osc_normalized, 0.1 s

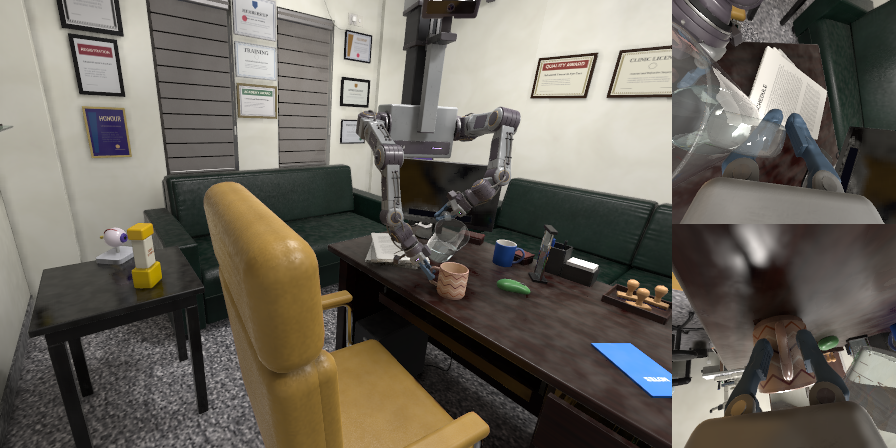R 422 -71 58, 33 57 -76, -86 51 0, 27. L 308 -3 228, -43 -60 -68, -88 12 45, 4. Base. Camera 1370 -628 578, -93 20 -32, 20 98 4

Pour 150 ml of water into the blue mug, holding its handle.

[-0.006, -0.010, 0.025, 0.000, 0.000, 0.000, 0.05, -0.024, 0.005, 0.010, -0.001, -0.110, -0.010, 0.99, 0.000, 0.000, 0.000]
